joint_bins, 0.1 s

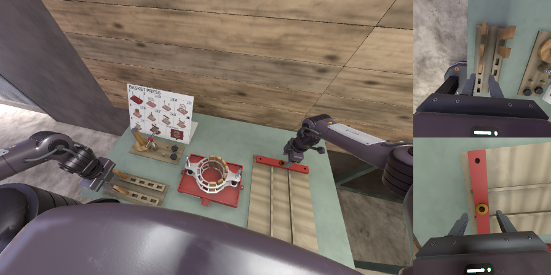R joints 77 29 -114 51 -58 9 27, 575 -293 86, 0 0 -100, -100 0 0, 66. L joints 90 115 -119 123 -66 -15 5, 220 453 174, 0 0 -100, 100 1 0, 30. Torso joints 850. Base. Camera 124 20 785, 56 15 -82, 26 -97 0

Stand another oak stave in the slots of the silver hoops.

128 128 128 128 128 128 128 152 127 127 126 126 132 128 126 69 128 128 128 128
